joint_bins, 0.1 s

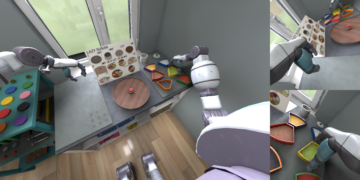R joints 36 35 21 94 41 -80 -16, 662 -609 75, -5 0 -100, 100 2 -5, 113, tips 21 -9 153, 30 125 155, 6 125 155. L joints 118 54 -104 100 99 -40 -18, 749 184 196, 0 0 -100, -53 85 0, 42, tips 22 -27 153, 34 -89 155, 9 -90 155. Torso joints 437. Base. Head -22 56. Camera 202 -26 673, 51 -20 -83, -37 -93 0

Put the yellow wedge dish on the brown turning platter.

127 127 129 128 129 130 127 243 128 128 128 128 128 128 128 128 128 128 128 128 128 128 128 128 91 128 128 128 128 128 128 128 128 128 128 128 128 128 128 128
